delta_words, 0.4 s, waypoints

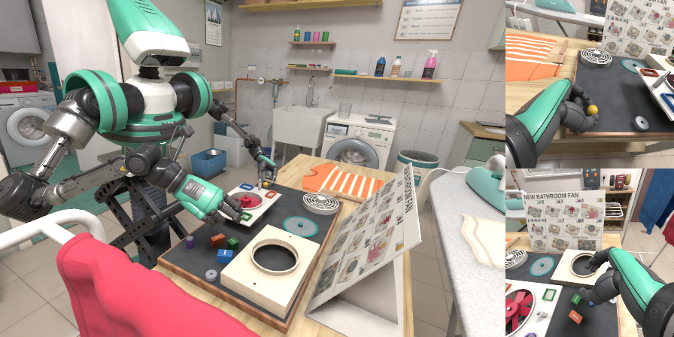R -45 323 517, 40 77 49, 78 -1 -63, 43, tips 15 18 124, 24 76 126, 6 76 125, -10 40 66, -21 39 59. L 81 462 976, -17 70 -69, -97 0 24, 9, tips 16 -30 124, 16 -63 125, 6 -44 71, -10 -40 63, -21 -40 56. Base. Camera 498, 2 38 93, 100 -5 0

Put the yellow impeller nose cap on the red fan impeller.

R right 0 open 1t500500500i500499500m500500500r500500499l500500500 L left 4 up 55 near 17 cw 5 close 9t500494499i501506499m500500496r500500496l500500498 B500500500
